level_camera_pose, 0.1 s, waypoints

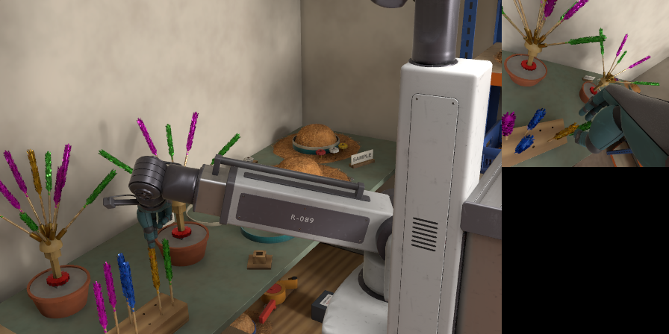R -265 668 1165, -1 100 0, -18 0 98, 24, tips 15 28 122, 24 67 123, 6 67 123, -9 31 78, -18 32 71. Base. Camera 1696, -2 40 92, 100 5 0
R434667541499600500482500598024t500500500i500500500m500500500r500500500l500500500 B500500500

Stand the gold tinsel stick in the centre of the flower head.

R434673541499600500482500598024i500499500r500500498l500501500
